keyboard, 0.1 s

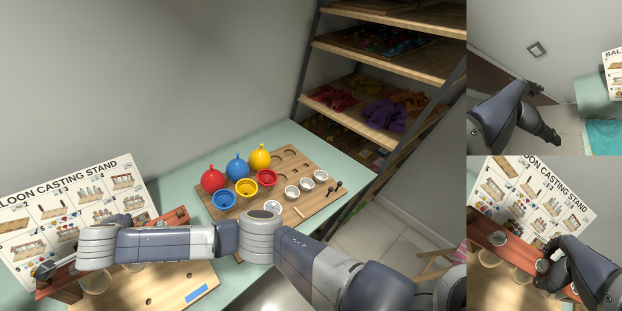R -313 578 233, -2 100 -1, -53 0 85, 50, tips 15 13 124, 23 78 125, 6 78 125, -10 43 56, -22 42 51. L -691 302 -44, 1 100 0, 87 0 -49, 96, tips 15 12 123, 21 -106 124, 4 -106 125, -13 -107 122, -28 -104 102. Base. Camera 1547, 0 70 71, 100 0 0

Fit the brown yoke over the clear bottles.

R> d1 f1 x14
